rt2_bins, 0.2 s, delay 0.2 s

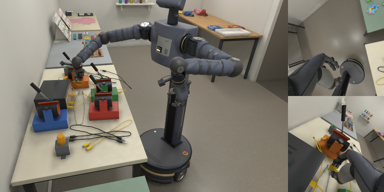R 544 -474 935, 9 -5 -99, -55 -83 0, 12, tips 16 32 124, 25 58 125, 7 60 126, -10 43 56, -22 42 51. L 440 372 1134, -23 -63 -74, 14 -78 61, 28, tips 15 -25 124, 24 -69 126, 6 -68 125, -10 -40 66, -22 -39 60. Base. Camera 1183 942 1711, -59 -62 -52, -74 67 4

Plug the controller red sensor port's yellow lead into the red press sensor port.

0 133 163 143 128 128 128 254 128 128 128 128 128 128 128 128 128 128 128 128 128 128 128 128 128 128 128 128 128 181 128 128 128 128 128 128 128 128 128 128 128 128 128 128 128 128 128 128
